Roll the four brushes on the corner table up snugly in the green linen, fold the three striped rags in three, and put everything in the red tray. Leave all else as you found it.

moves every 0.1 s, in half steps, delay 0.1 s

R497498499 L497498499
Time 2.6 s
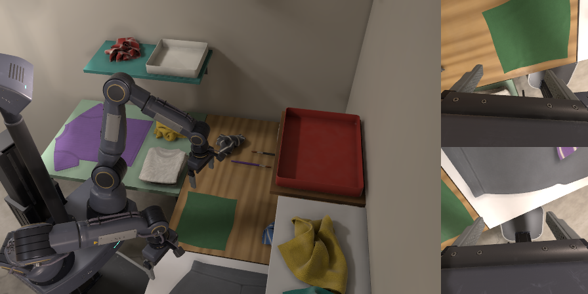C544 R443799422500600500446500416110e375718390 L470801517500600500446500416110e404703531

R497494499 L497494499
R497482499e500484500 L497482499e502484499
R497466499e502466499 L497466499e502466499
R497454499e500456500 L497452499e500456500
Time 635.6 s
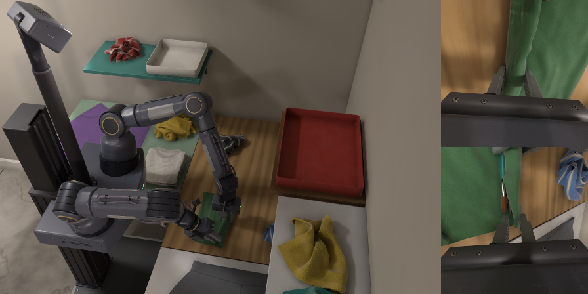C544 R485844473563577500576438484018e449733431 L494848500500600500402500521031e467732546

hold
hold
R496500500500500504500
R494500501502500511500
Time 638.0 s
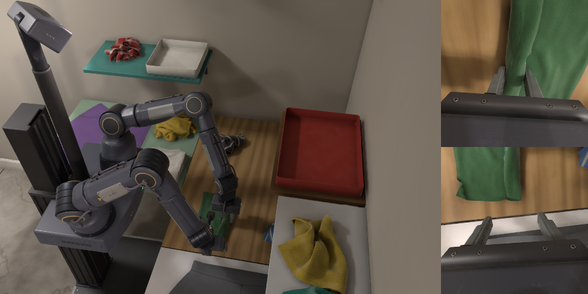C544 R483834458517591537597490479080e441709445 L494848500500600500402500521031e467732546

hold
R496498500500500500500
R497498499
L498498501500500500505
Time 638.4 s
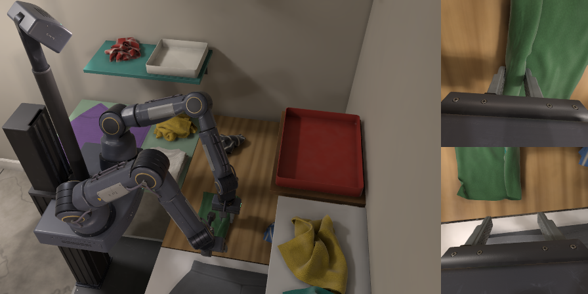C544 R482834458517591538597491479080e441709444 L494848500500600500402500521031e467732546

hold
hold
hold
hold
hold
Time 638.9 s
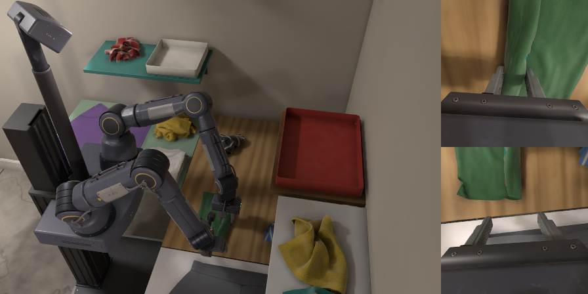C544 R482834458517591538597491479080e441709444 L494848500499600500402499521036e467732546

L497498499500500500505
hold
L500498500500500500505
hold
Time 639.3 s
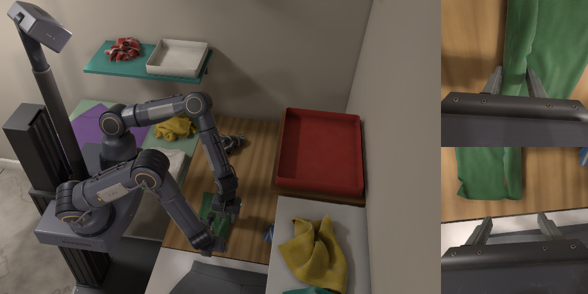C544 R482834458517591538597491479080e441709444 L494848500499600500402499521046e467732546

R497500502498500501493 L498496501
R492500507495500503500 L496488500
R486498511491500505487 L497476502
R478498518489500505500 L498466504
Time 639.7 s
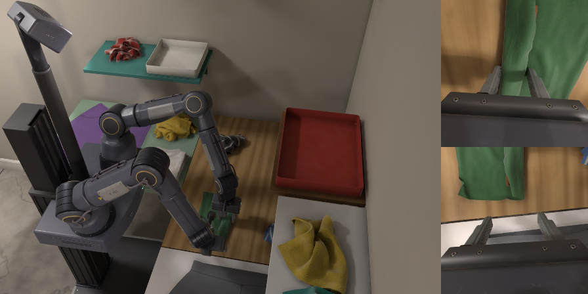C544 R482834459515592535597492479080e441709446 L494847500499600500402499521046e467731546

R472498524487500506480 L498464504
R469498526487502506500 L497468502
R468500529489502505494 L494478506500500500497
R470502532487500506500 L488488512499500498500
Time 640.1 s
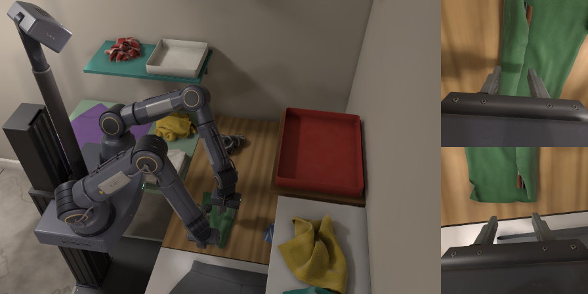C544 R476834464512596527598494479054e439706456 L493840500499600500402499521046e466726548

R472504538486500504494 L477496521499500498496
R471506545486500504500 L464498533
R473508549486502504494 L453498542501500497500
R474510553484500505500 L446498549501500497497
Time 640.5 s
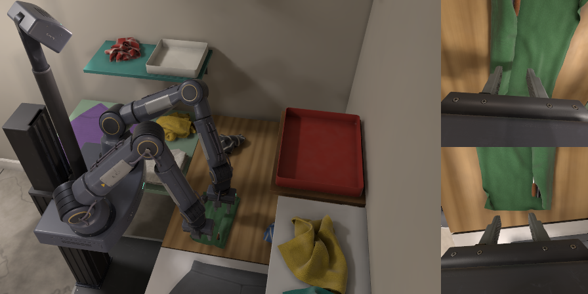C544 R470835472509598517598495479042e436705470 L488839506501600500402501521042e464722551

R472510554484500505494 L441498552499500498500
R474510553486500504500 L441498552499500498497
R477510551486502504494 L441500550
R479510546486502504500 L449498543501500497497
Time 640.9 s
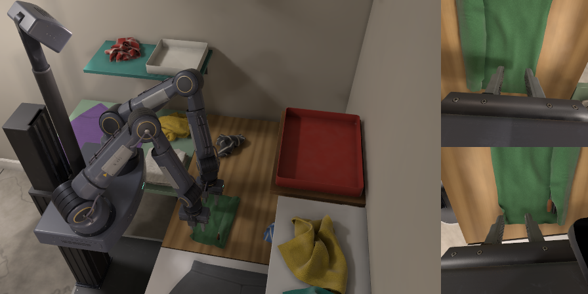C544 R465838484505600506598496479030e430708490 L476839517502600499402503521036e460714555

R483508534488500503500 L461498533
R490504515 L477498516500500500497
R496500505498500501500
R499498498 L499500498
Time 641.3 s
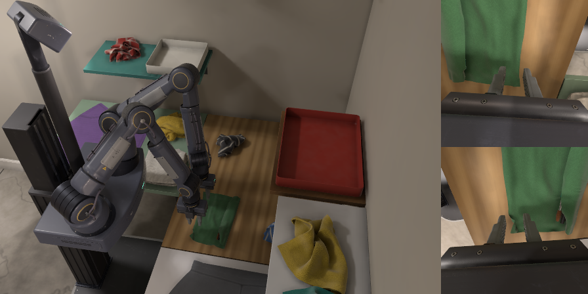C544 R462839490504600499598496479030e422713505 L469839523503600499402503521030e457709555

hold
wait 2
L500498496
R498500497
hold
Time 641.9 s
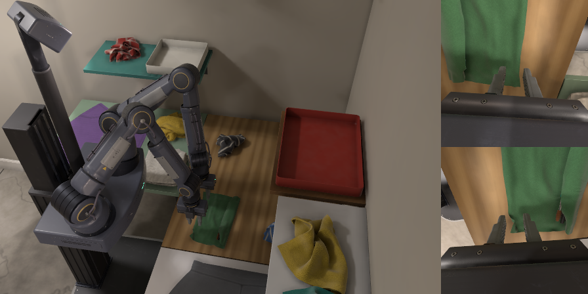C544 R462839490503600499598496479030e422713505 L469839523503600499402503521030e457710555

hold
R497506502500500500497 L496508500502500499497
R493514504500500500494 L491516501502500499496
R490522503e513512494 L488522500500500500500e510516489
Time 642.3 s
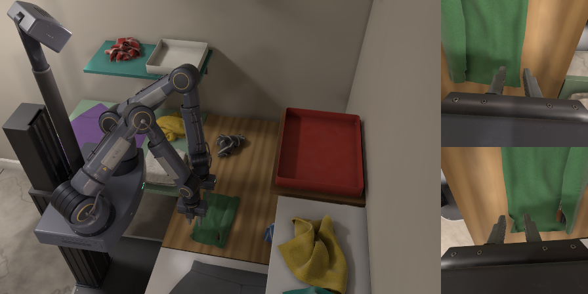C544 R462840490503600499598496479030e422714505 L469840522503600499402503521030e457710554

R490524503500500500492 L489522502
R493522504 L491522501500500500497
R495520503 L493520500
R496516500 L497516499500500500497
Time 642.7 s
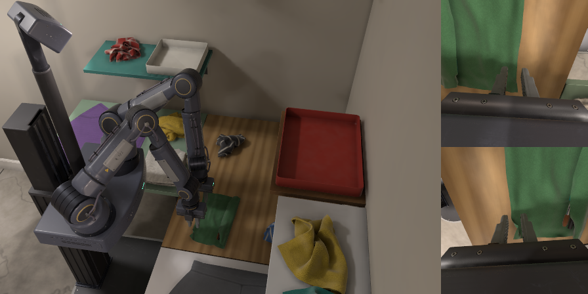C544 R461845491503600499598497479021e425717505 L467845523503600499402503521023e459713551

R497514499 L497514499
R497512499 L498512501
R499510498 L499510498
R499506498 L499506498
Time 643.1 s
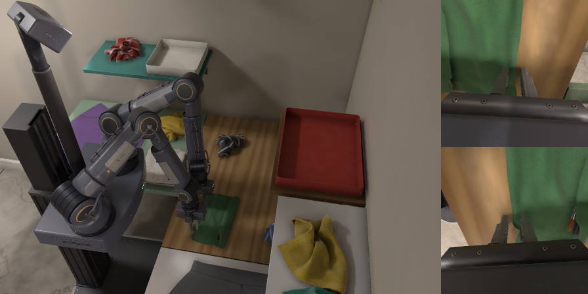C544 R460848491503600499598497479021e426719505 L467848523503600499402503521020e460716548

R499504498 L497504499
hold
hold
hold
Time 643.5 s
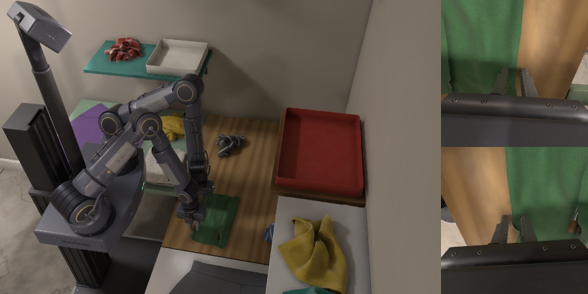C544 R461849491503600499598497479021e427720504 L467849523503600499402503521020e461716548

R499502498500500500495 L497502499500498500496
hold
hold
R497502499
R497502499500500500496
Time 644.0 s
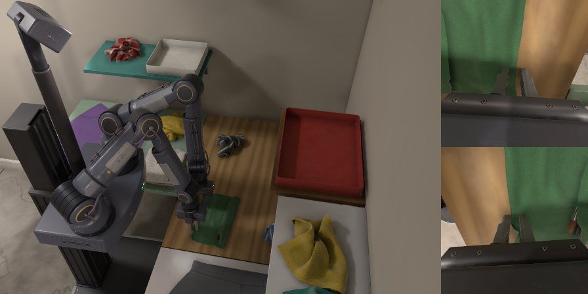C544 R461849491503600499598497479016e427720504 L467849523503600499402504520020e460716547

hold
hold
L498502501500500500496
R497502499500500500497
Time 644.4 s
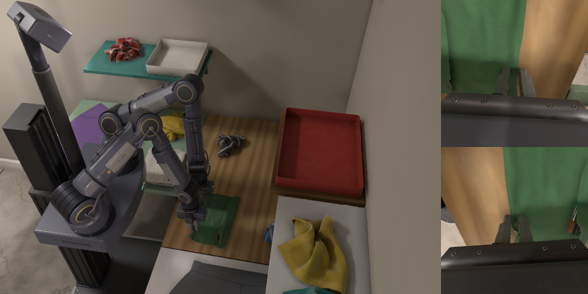C544 R461849491504600499598496479013e427720504 L467849523504600499402504520016e460716547

R497502499500500500497 L497502499500500500497
R497502499500500500497
L498502501501500502497
R496502500500500500505
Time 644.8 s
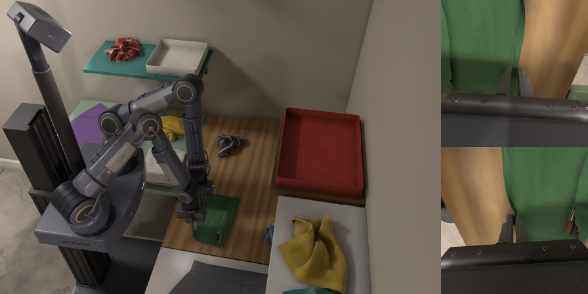C544 R461849491504600499598496479005e427720504 L467849523504600499402504520010e460716547

L498502501502500499504
hold
hold
R499498498500500500500 L497498499
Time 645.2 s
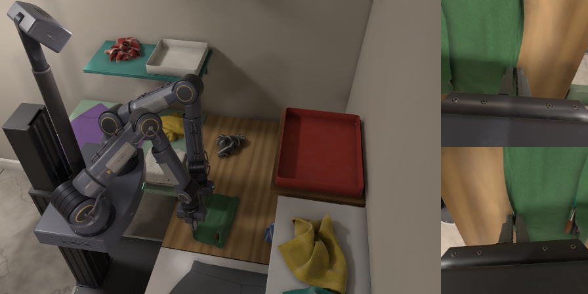C544 R461849491504600499598496479005e427719504 L467849523504600499402504521005e460716547

L499498498
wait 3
R497500499500500500497
L497500499500500500503
R498500501 L498500501500500500503
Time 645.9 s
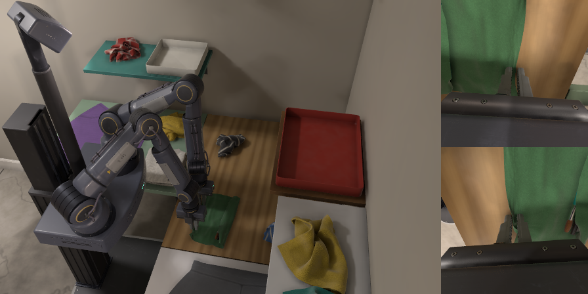C544 R461849491504600499598496479009e427719504 L467849523504600500402504521009e460716547

R498502501500500500506 L498502501500500500497
R497502499
R497502499501500502497 L498502501500500500497
L498502501500500500497
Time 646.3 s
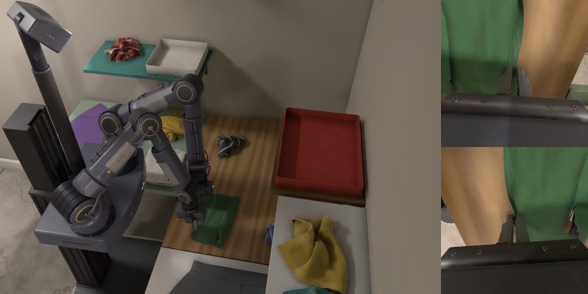C544 R461849491504600499598496479005e427720504 L467849523504600499402504521003e460716547

L498502501500500500497
R497504499500500500497
L498502501500500500497
hold
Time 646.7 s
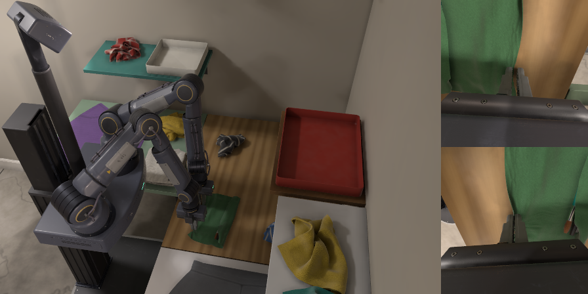C544 R461849491503600499598496479002e427720504 L467849523503600499402504521004e460716547

hold
hold
R497504499500500500506
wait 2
L499496498501500502508
L499492498501500502512
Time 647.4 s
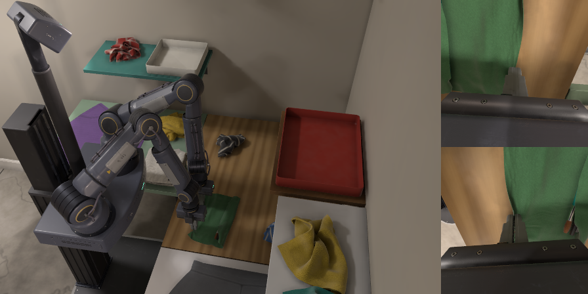C544 R461849491504600499598496479002e427720504 L467849523503600499402504521000e460716548

L500492500501500502500
L500494500501500502510
L502498499
L502500496500500500506
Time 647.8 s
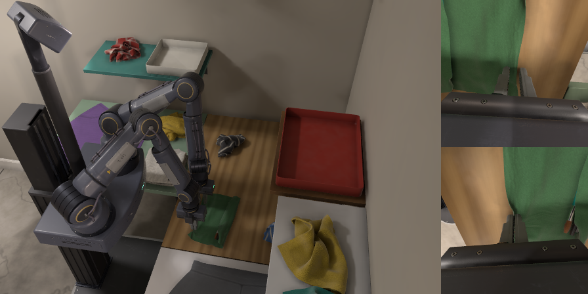C544 R461849491504600499598496479002e427720504 L468848523502600500402502521017e461716550

hold
hold
hold
L500502500
L500506500
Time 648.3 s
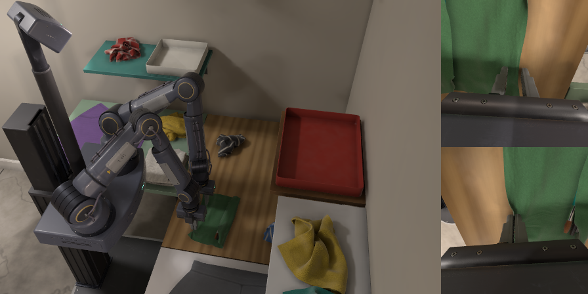C544 R461849491504600499598496479002e427720504 L468848523502600500402502521023e461716551

L497506499
L497504499
L499504498
hold
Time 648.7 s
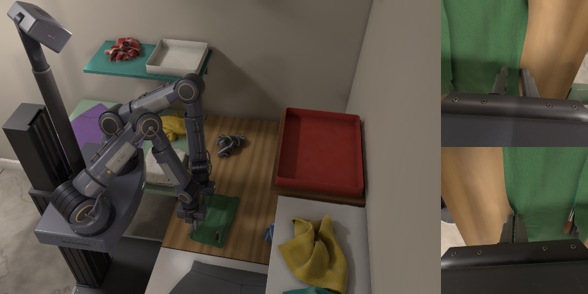C544 R461849491504600499598496479002e427720504 L468849523502600500402502521023e461717550

hold
hold
L497504499499500503496
hold
L499504498500500500500
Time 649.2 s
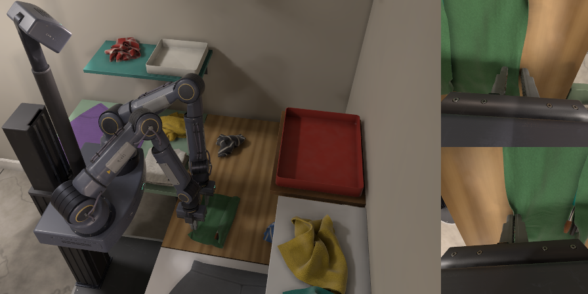C544 R461849491504600499598496479002e427720504 L468849523501600500402501521023e461717551

L497504499500500500497
L497504499500500500496
hold
L497504499501500502497
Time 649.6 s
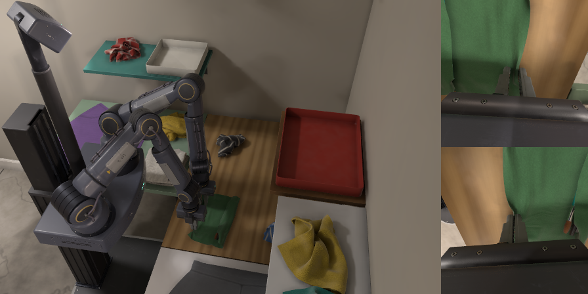C544 R461849491504600499598496479002e427720504 L469849523502600499402502521015e461717551

hold
L496504500
hold
L496504500500500500497
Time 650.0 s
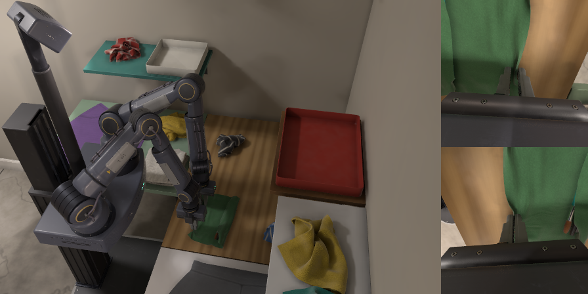C544 R461849491504600499598496479002e427720504 L469849523501600500402501521012e461717551

hold
hold
hold
L496504500501500502497
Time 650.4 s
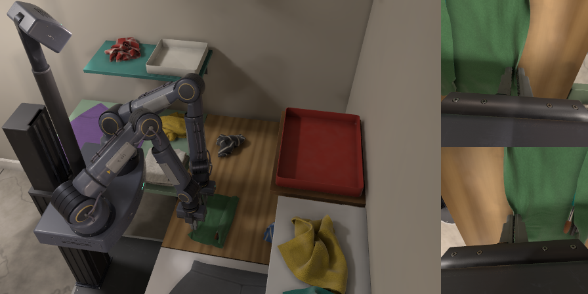C544 R461849491504600499598496479002e427720504 L469849523502600499402502521009e461717551

hold
L497504499500500500503
hold
L497504499500500500497
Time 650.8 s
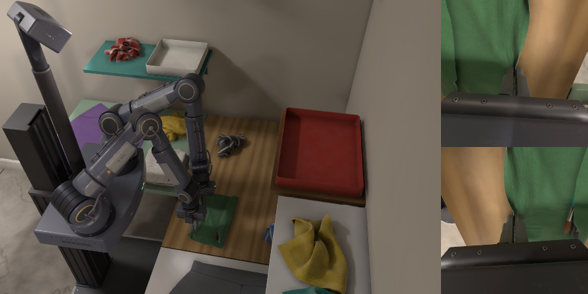C544 R461849491504600499598496479002e427720504 L468849523502600500402502521004e461717551

hold
hold
L497504499501500502506
L497504499500500500506
